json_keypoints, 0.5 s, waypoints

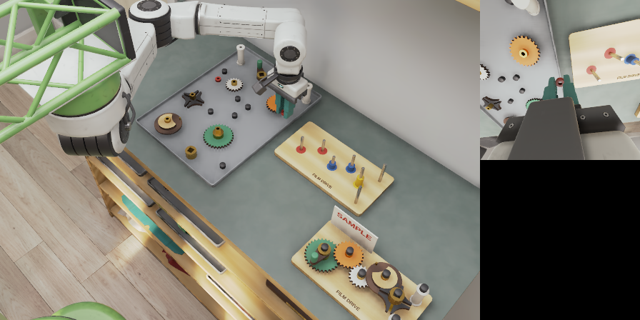R 814 -60 911, -1 0 -100, 0 -100 0, 16. Base. Camera 87 -632 1916, 42 43 -80, 70 -71 -2
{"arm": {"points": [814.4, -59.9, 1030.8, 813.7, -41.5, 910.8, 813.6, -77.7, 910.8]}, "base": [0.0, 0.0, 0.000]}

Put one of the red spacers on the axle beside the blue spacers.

{"arm": {"points": [829.0, -185.5, 1023.8, 828.6, -175.4, 903.8, 828.5, -195.4, 903.8]}, "base": [0.2, 0.0, 0.000]}
